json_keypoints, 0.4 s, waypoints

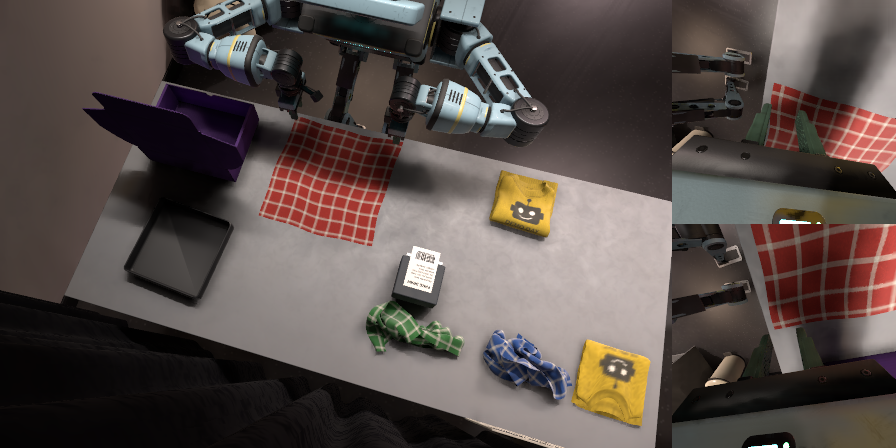R 362 -153 886, 0 0 -100, 100 2 0, 35. L 361 163 888, -1 0 -100, 100 1 -1, 35. Base. Camera 1040 232 2142, -28 -12 -95, -29 96 -4
{"right": {"points": [362.2, -153.2, 1005.5, 335.0, -154.1, 885.5, 389.5, -152.8, 885.6]}, "left": {"points": [361.3, 163.4, 1007.6, 388.2, 163.7, 887.5, 333.3, 162.9, 887.7]}, "base": [0.0, 0.0, 0.000]}

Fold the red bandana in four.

{"right": {"points": [360.3, -157.6, 968.8, 334.6, -158.0, 848.8, 386.1, -157.0, 848.8]}, "left": {"points": [359.9, 167.7, 969.4, 385.3, 168.0, 849.3, 333.4, 167.2, 849.5]}, "base": [0.1, 0.1, 0.000]}
